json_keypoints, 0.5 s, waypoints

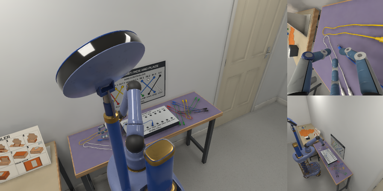R 507 56 74, 33 65 -68, -30 -61 -73, 26, tips 0 -21 146, 18 10 147, -18 11 146. Base. Camera -584 340 1157, 69 -45 -57, -58 -81 -6
{"arm": {"points": [467.9, -22.3, 155.4, 514.0, 70.4, 90.5, 500.2, 42.2, 56.8], "thumb": [0.0, -20.9, 146.2], "index": [18.3, 10.4, 146.8], "middle": [-18.2, 10.6, 146.4]}, "base": [0.0, 0.0, 0.000]}

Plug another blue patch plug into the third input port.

{"arm": {"points": [454.2, -45.5, 135.4, 501.6, 46.1, 69.8, 487.0, 18.2, 36.4], "thumb": [0.0, -21.0, 146.2], "index": [17.9, 10.1, 146.7], "middle": [-18.3, 10.7, 146.4]}, "base": [0.1, 0.3, 0.000]}
